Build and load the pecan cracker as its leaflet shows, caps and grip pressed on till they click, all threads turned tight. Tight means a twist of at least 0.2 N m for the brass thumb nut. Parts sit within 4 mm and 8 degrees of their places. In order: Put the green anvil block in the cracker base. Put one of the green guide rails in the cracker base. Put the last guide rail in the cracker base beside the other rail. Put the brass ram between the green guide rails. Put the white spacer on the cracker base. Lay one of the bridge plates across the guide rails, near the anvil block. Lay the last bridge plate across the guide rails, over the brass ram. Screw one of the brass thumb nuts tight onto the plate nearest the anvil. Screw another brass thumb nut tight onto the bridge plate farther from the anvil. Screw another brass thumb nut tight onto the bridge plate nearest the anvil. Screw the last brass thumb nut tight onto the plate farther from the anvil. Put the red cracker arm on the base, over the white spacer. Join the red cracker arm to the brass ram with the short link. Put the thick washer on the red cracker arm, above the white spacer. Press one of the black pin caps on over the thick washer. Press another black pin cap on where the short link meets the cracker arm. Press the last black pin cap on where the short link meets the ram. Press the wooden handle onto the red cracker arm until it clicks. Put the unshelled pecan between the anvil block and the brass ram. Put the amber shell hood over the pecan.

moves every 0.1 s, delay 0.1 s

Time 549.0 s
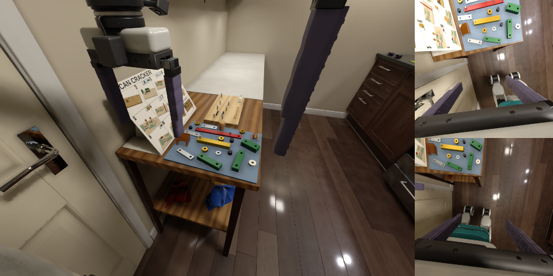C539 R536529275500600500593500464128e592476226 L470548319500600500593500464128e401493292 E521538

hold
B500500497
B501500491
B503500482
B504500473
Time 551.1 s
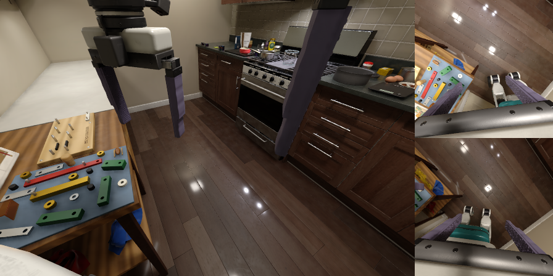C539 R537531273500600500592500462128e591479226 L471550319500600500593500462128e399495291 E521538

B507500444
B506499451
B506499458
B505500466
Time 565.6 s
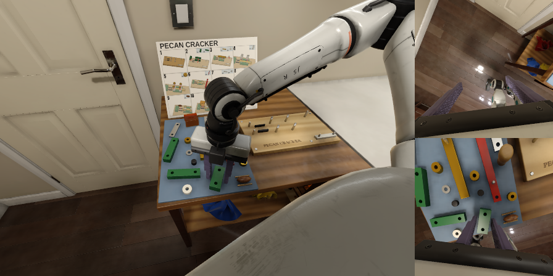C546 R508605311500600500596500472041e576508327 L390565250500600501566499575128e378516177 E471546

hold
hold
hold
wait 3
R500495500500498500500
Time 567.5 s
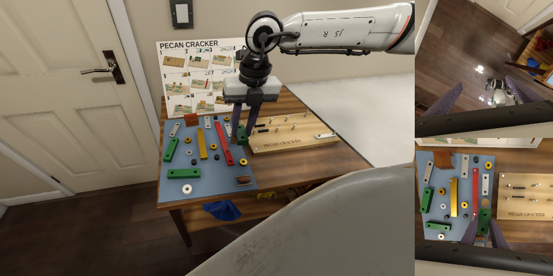C546 R528586341500600499600500507031e598514317 L390565250500600501566499575128e378516177 E471546

R526500540501493500500
R525501537501495499500
R522503532501497499500
R515505524
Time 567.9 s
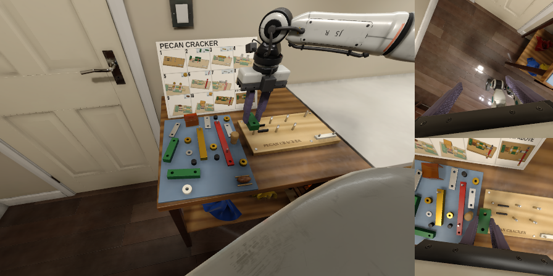C546 R539586358500600499599500517031e602518316 L390565250500600501566499575128e378516177 E471546

R509507516
R504508508
R501507502
R500506500
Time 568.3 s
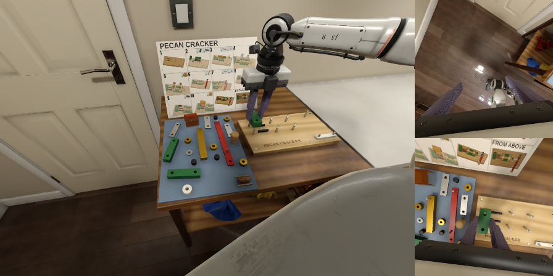C546 R543590364500600500598500517031e602520317 L390565250500600501566499575128e378516177 E471546

R500504500
R500502500
hold
hold
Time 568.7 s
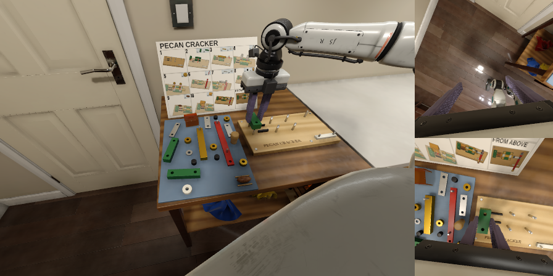C546 R543592364500600500598500517031e602521317 L390565250500600501566499575128e378516177 E471546

hold
R500501499
R501504499
R501506500
R500506500
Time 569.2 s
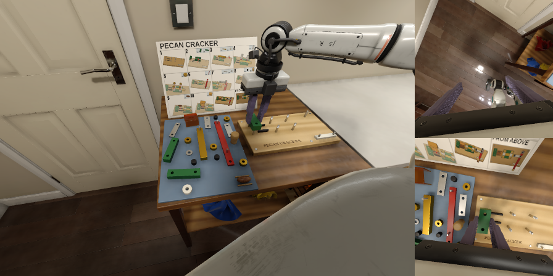C546 R543593364500600500598500517031e602521317 L390565250500600501566499575128e378516177 E471546

R500506500
R500505500
R500504500
R500503500
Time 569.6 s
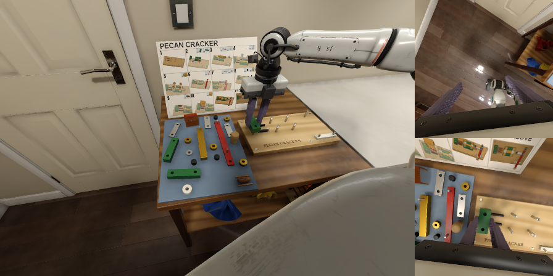C546 R543596364500600500598500517031e602522317 L390565250500600501566499575128e378516177 E471546

hold
hold
hold
R500501500
R500503500
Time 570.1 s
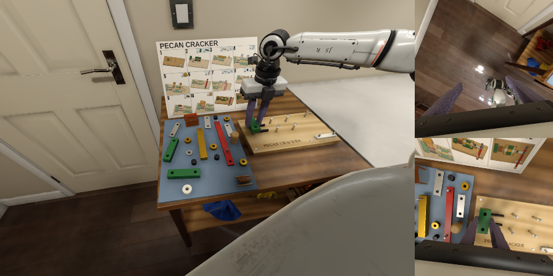C546 R543597364500600500598500517031e602522317 L390565250500600501566499575128e378516177 E471546

R500506499
R500507499
R500506500
R500505500500500500510
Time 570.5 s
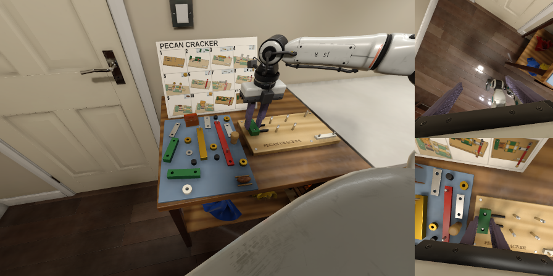C546 R543601364500600500598500517031e602523317 L390565250500600501566499575128e378516177 E471546

R500502500500500500506
hold
hold
hold
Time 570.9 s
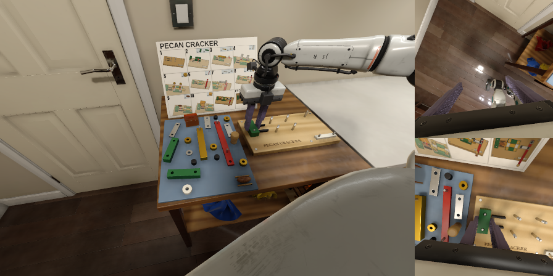C546 R543602364500600500598500517034e602523318 L390565250500600501566499575128e378516177 E471546

hold
hold
R500496500
R498491499
R492485498500501500500
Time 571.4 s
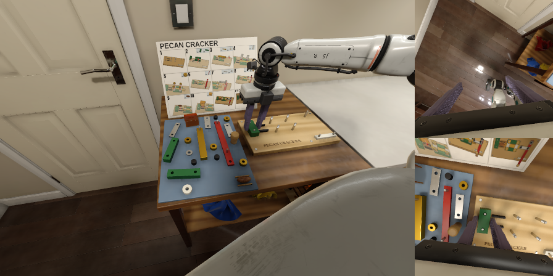C546 R543601364500600500598500517037e602523318 L390565250500600501566499575128e378516177 E471546

R485482495500502500497
R472485491500503500500
R461491488500505500500
R456496486500506500500
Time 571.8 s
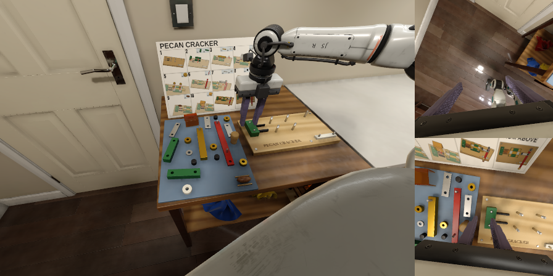C546 R536594361500600500599500514037e598520320 L390565250500600501566499575128e378516177 E471546

R454498485500507500500
R454499485500507501500
R454500486500507501500e466490511
R454500486499507501500e462490510
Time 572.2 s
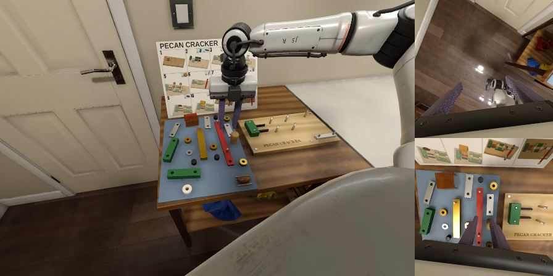C546 R516593355501600501600499504034e584516326 L390565250500600501566500575128e378516177 E471546

R454500486499507501500e461493509
R454500486500507501500e461495507
R454500486500507501500e459494504
R454501485500506501500e458496502
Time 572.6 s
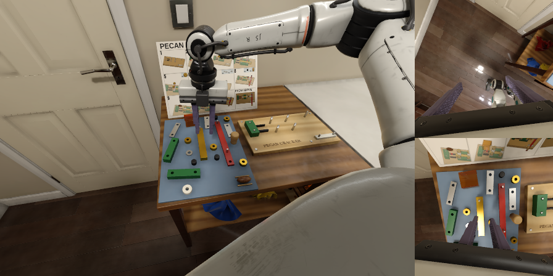C546 R495593349500600500600500493034e567512330 L390565250500600501566500575128e378516177 E471546

R455502486501505500500
R459504487500503500500
R466507489500502501500
R477509493
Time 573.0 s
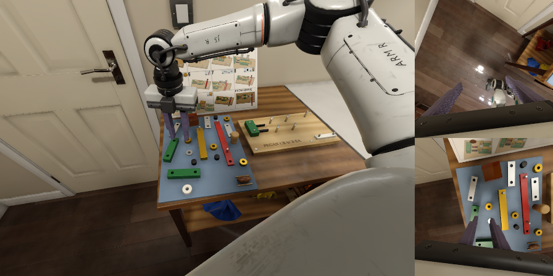C546 R476594342501600500599499485034e547511330 L390565250500600501566500575128e378516177 E471546

R487510497
R495508499
R499506500
R500503500
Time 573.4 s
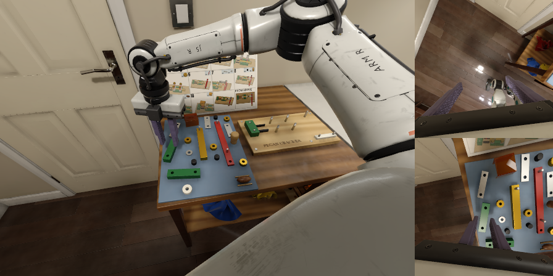C546 R468598340500600500599500484034e541514330 L390565250500600501566499575128e378516177 E471546

hold
hold
R500503500
R500507500
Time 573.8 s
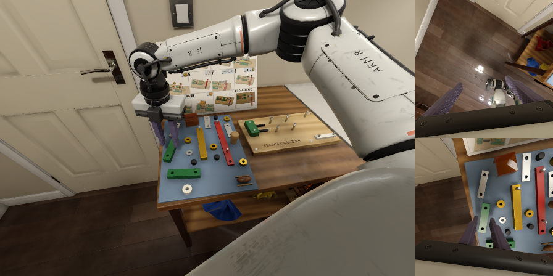C546 R468599340500600500599500484034e541514330 L390565250500600501566499575128e378516177 E471546

R501514500
R501517500
R500514500
R500509500
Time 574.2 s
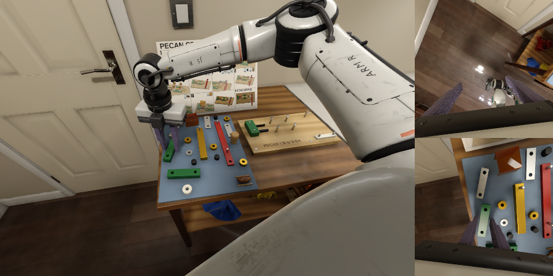C546 R469605340500600500599500484034e541517331 L390565250500600501566499575128e378516177 E471546

R500505500
hold
hold
R500500500500500500476
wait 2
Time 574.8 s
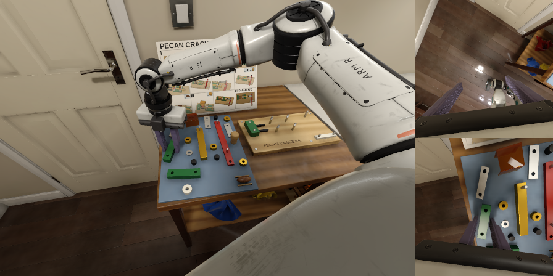C546 R469607340500600500599500484034e540518331 L390565250500600501566499575128e378516177 E471546

hold
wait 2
R500495500500502500500
R500489500500505500500
R501478501500508500500
